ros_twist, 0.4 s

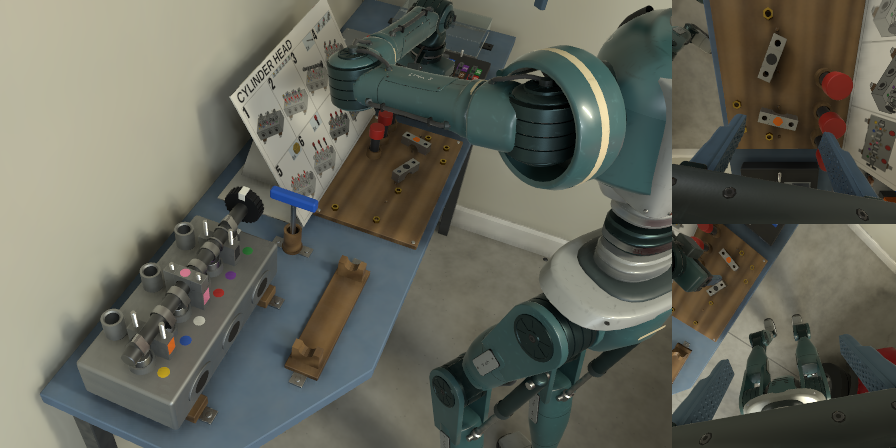R 342 -86 416, 0 0 -100, 0 -100 0, 110. L 486 85 130, -1 1 -100, 90 45 0, 76. Base. Camera -415 815 942, 59 -37 -72, -47 -88 7

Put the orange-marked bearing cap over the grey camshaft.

right_twist: {linear: {x: 0.000, y: 0.000, z: 0.000}, angular: {x: 0.00, y: 0.00, z: 0.00}}
right_gripper: {position: 0.110}
left_twist: {linear: {x: 0.028, y: -0.067, z: -0.140}, angular: {x: 0.00, y: -0.01, z: -0.05}}
left_gripper: {position: 0.076}
cmd_vel: {linear: {x: 0.000, y: 0.000}, angular: {z: 0.000}}
